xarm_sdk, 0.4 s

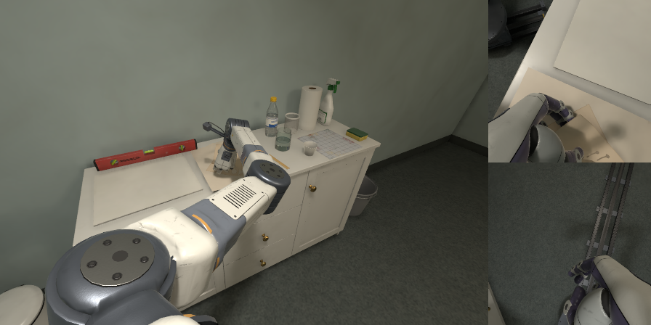R 476 -219 297, 0 72 -70, 35 -66 -67, 36, tips 21 44 80, 21 98 126, 4 93 125, -10 40 66, -22 39 60. L 500 744 149, 33 71 -62, 62 34 71, 31, tips 15 -24 124, 24 -70 125, 7 -69 126, -10 -40 66, -22 -39 60. Base. Head 52 35. Camera 104 70 684, 50 65 -57, 79 -62 0
right.set_servo_cartesian([476.4, -218.9, 297.4, -136.1, -14.3, 14.4])
right.set_gripper_position(320)
right.move_thumb(21.2, 44.3, 80.2)
right.move_index(21.0, 98.0, 125.9)
right.move_middle(4.2, 92.9, 125.2)
right.move_ring(-9.9, 40.4, 66.3)
right.move_little(-22.1, 38.9, 59.5)
left.set_servo_cartesian([499.6, 743.7, 149.2, 131.3, -19.2, 139.1])
left.set_gripper_position(270)
left.move_thumb(15.0, -24.1, 124.2)
left.move_index(23.7, -69.9, 125.1)
left.move_middle(6.7, -69.5, 125.7)
left.move_ring(-9.7, -40.4, 65.8)
left.move_little(-21.6, -39.1, 59.6)
base.move(0.0, 0.0, 0.0)
head.move(52.0, 35.0)

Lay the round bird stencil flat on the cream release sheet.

right.set_servo_cartesian([476.4, -219.4, 297.3, -136.1, -14.3, 14.4])
right.set_gripper_position(322)
right.move_thumb(21.4, 43.9, 80.7)
right.move_index(20.4, 97.8, 125.9)
right.move_middle(4.2, 92.7, 125.2)
right.move_ring(-9.9, 40.2, 66.9)
right.move_little(-21.8, 38.6, 59.7)
left.set_servo_cartesian([481.5, 717.9, 157.7, 131.3, -19.3, 138.6])
left.set_gripper_position(258)
left.move_index(23.8, -69.3, 125.2)
left.move_middle(6.6, -69.7, 125.8)
left.move_ring(-9.8, -40.4, 65.0)
left.move_little(-21.4, -39.2, 60.1)
base.move(0.1, -0.1, 0.0)
